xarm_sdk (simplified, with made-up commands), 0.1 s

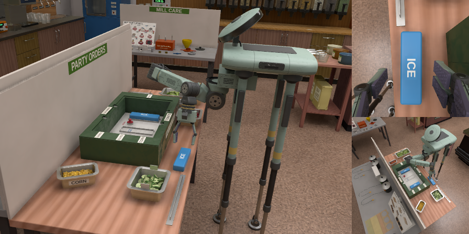R 353 383 115, 2 30 -95, 100 -8 0, 73. Base. Camera 219 1741 829, 12 -91 -40, -99 -15 5
arm.set_servo_cartesian([353.1, 383.4, 114.5, 180.0, -17.5, 85.7])
arm.set_gripper_position(515)
base.move(0.0, 0.0, 0.0)

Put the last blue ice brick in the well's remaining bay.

arm.set_servo_cartesian([353.1, 383.4, 109.5, 180.0, -17.5, 85.6])
base.move(0.0, 0.2, 0.0)
